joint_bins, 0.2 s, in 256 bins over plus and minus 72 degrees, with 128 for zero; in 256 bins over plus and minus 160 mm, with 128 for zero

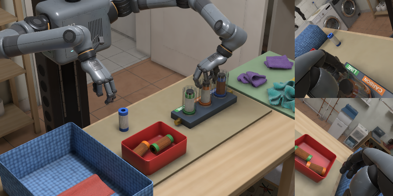R joints 68 87 -47 112 -101 75 -135, 537 -206 1077, 0 0 -100, 100 0 0, 48, tips 17 14 123, 26 79 125, 6 79 125, -13 40 67. L joints 85 66 -81 73 138 -85 -88, 594 253 976, 0 0 -100, 33 95 0, 49, tips 18 -13 124, 26 -79 125, 6 -79 124, -14 -42 56. Torso joints 611. Base. Camera 1738 -1019 1990, -64 54 -54, 65 76 -1

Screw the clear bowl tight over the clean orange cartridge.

128 128 128 128 128 128 128 127 128 128 128 128 128 128 128 128 128 128 128 128 128 124 129 124 127 122 121 91 128 128 128 128 128 128 128 128 128 128 128 128 128 128 128 128
